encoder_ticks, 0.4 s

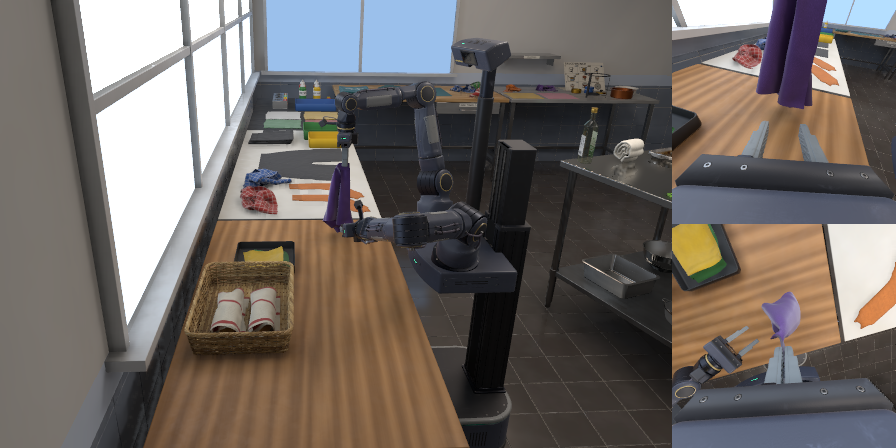R joints -33 13 -14 85 -16 89 34, 418 -165 312, 0 0 -100, -23 -97 0, 2. L joints 40 63 56 125 -24 -2 -64, 408 -46 97, 24 -90 -37, -97 -26 1, 43. Torso joints 489. Base. Camera 616 1813 905, -8 -92 -39, -100 8 2
1675,2199,1892,3020,1868,3057,2433,2,2500,2760,2685,3473,1775,2021,1323,43,489,0,0,2048

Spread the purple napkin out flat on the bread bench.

1674,2241,1875,2973,1881,3055,2465,4,2444,2726,2628,3508,1815,1886,1343,43,490,0,0,2048
